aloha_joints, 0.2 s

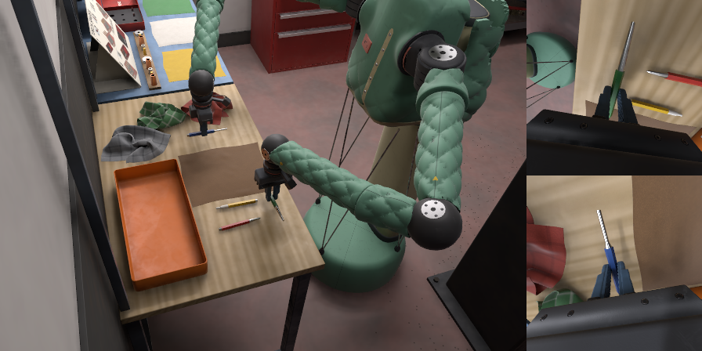R joints 92 36 -111 107 -95 71 -109, 723 -100 904, 0 0 -100, 0 100 0, 14. L joints 80 61 -100 127 74 -78 -19, 581 264 897, 0 0 -100, 100 5 0, 14. Torso joints 733. Base. Camera 966 1176 2011, -25 -65 -72, -95 31 5
[1.388, 1.068, -1.741, 2.218, 1.288, -1.366, -0.328, 0.13, 1.604, 0.635, -1.931, 1.870, -1.662, 1.233, -1.895, 0.13, 0.733, 0.000, 0.000, 0.000]

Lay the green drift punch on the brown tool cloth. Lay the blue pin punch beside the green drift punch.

[1.392, 0.993, -1.744, 2.205, 1.289, -1.373, -0.274, 0.09, 1.603, 0.657, -1.927, 1.893, -1.663, 1.235, -1.750, 0.09, 0.734, 0.000, 0.000, 0.001]
